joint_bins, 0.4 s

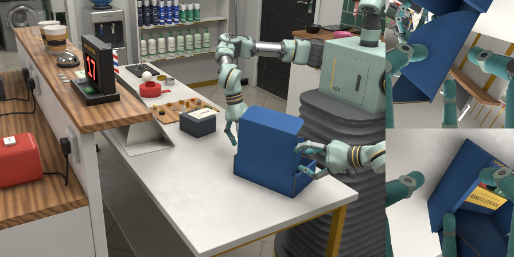R joints 97 33 -104 99 -95 81 105, 480 -93 866, -12 27 -95, -37 88 30, 71, tips 0 -42 147, 42 23 147, -37 20 146. L joints 38 70 -45 118 -68 42 87, 459 186 935, 34 -88 -34, 36 46 -82, 52, tips 0 32 147, 33 -19 147, -28 -16 147. Torso joints 284. Base. Camera 1263 982 1531, -43 -80 -42, -88 47 0

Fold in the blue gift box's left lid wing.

128 128 128 128 128 128 128 133 128 128 128 125 127 128 128 129 129 127 129 129 128 131 128 125 90 128 128 128 127 129 128 128 128 128 128 128 128 128
